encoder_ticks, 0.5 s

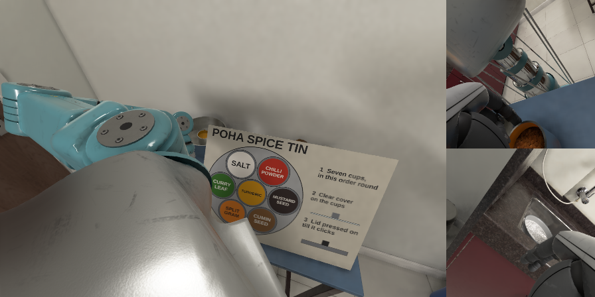R joints 7 94 -13 120 49 -73 88, 415 -500 1000, 0 -1 -100, 67 -74 0, 96, tips 15 -12 123, 21 106 124, 4 106 125. L joints 101 132 -126 126 104 -76 -111, 95 404 888, 0 0 -100, 15 99 0, 47, tips 15 -4 124, 15 -90 125, 6 -44 74. Torso joints 340. Base. Head 68 45. Camera 87 75 1398, 26 66 -71, 93 -37 0
2131,3118,1898,3415,2609,1215,3047,96,15,-12,123,21,106,124,4,106,125,3195,3549,609,3483,3236,1186,786,47,15,-4,124,15,-90,125,6,-44,74,340,0,0,2048,2823,2560

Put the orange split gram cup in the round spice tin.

2131,3118,1898,3415,2609,1215,3047,96,15,-12,123,21,106,124,4,106,125,3195,3549,609,3483,3236,1186,786,20,16,-20,124,16,-73,125,6,-44,71,340,0,0,2048,2822,2560
